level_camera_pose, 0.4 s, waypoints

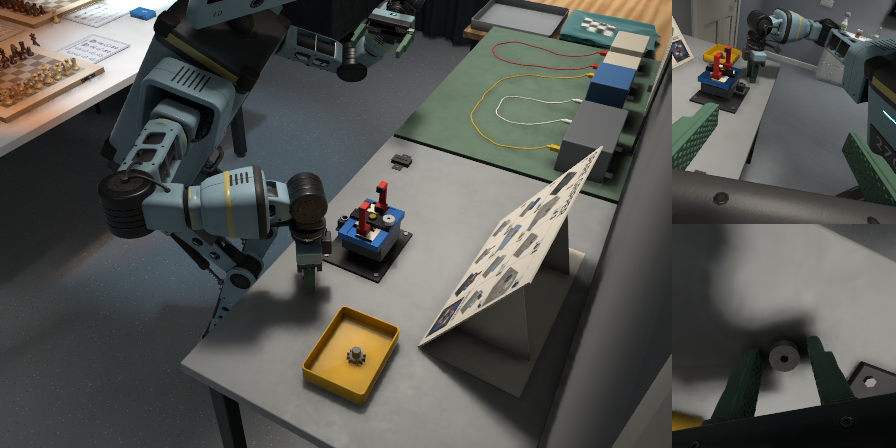R -52 855 812, -1 100 0, -9 0 100, 40. L 102 608 1364, -43 21 -88, -90 -4 44, 110. Base. Camera 870, 0 66 75, 100 0 0
R487714453499600500491500600040 L526652591457521412410496544110 B500500500

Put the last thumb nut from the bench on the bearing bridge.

R487714453500600500491500600017
